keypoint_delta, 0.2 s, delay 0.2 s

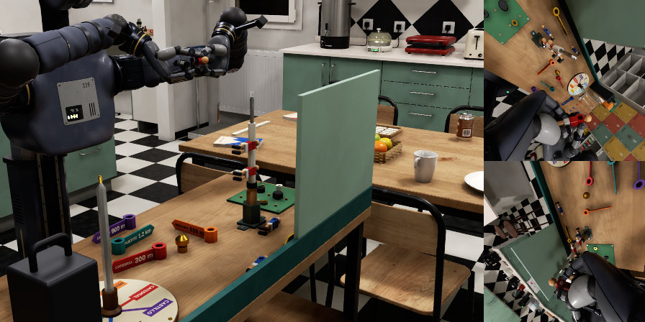R -100 182 1344, 99 -13 -2, 13 97 -20, 3, tips 15 33 124, 16 58 125, 6 44 70, -10 40 62, -21 39 56. L -102 187 1373, -54 -7 -84, -12 -98 16, 1, tips 16 -35 124, 16 -58 125, 7 -45 63, -10 -42 56, -22 -42 51. Base. Camera 600, 0 30 95, 100 0 0

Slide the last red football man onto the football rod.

R500500500500504499499495501t501510497i502489496m500500495r500501496l500501496 L500500500499496501501504499t500502500i500499500m500501501r500501500l500500500 B500500500
